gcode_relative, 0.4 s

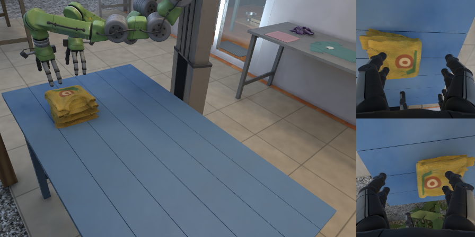R 497 -26 167, 11 8 -99, -22 97 5, 124, tips 18 -70 147, 18 70 147, -18 71 147, -18 -71 147. L 614 46 172, -3 -10 -99, 31 -95 8, 125, tips 18 71 147, 18 -70 147, -18 -70 147, -18 70 147. Base. Camera 543 1263 775, -36 -73 -58, -92 37 10

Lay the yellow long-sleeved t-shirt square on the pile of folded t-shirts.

T1 G91 G1 X-21.1 Y-6.8 Z20.0 A-1.2 B-0.9 C-3.5 S126.1
T1 M100 (thumb) -0.1 -1.7 -1.3
T2 G91 G1 X-8.9 Y20.4 Z21.0 A-0.2 B-1.1 C0.0 S126.1
T2 M100 (thumb) 0.0 -0.8 1.1
